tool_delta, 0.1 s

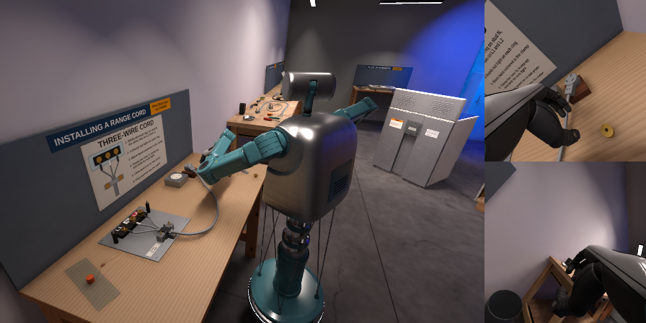R 439 591 1548, -45 76 47, -39 -64 66, 18, tips 17 23 106, 17 70 108, 6 44 75. L -164 630 1192, 0 100 0, 100 0 -10, 36, tips 16 -21 124, 24 -72 125, 6 -72 125. Base. Camera 723, 2 45 90, 100 -4 0

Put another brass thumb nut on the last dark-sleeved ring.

R500500500500500500501t500500500i500500500m500500500 L527515519500500497499t500500500i500500500m500500500 B500500500
